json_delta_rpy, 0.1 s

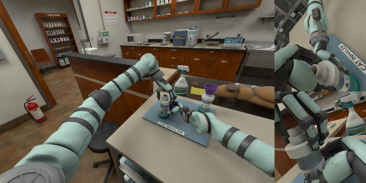R 590 219 61, -16 91 -38, 98 20 6, 40, tips 13 11 105, 18 64 105, 5 63 104. L 586 224 115, 0 0 -100, -1 100 0, 50, tips 12 -8 104, 18 -70 105, 3 -70 105. Base. Camera 136 55 451, 69 52 -51, 57 -82 -7

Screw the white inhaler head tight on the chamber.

{"right": {"grip": 0.30}, "left": {"grip": 0.65, "thumb": {"thumb_x": -0.5, "thumb_y": 1.6, "thumb_z": 0.0}, "index": {"index_x": 0.5, "index_y": -1.9, "index_z": -0.1}, "middle": {"middle_x": 0.6, "middle_y": -1.8, "middle_z": 0.0}}}
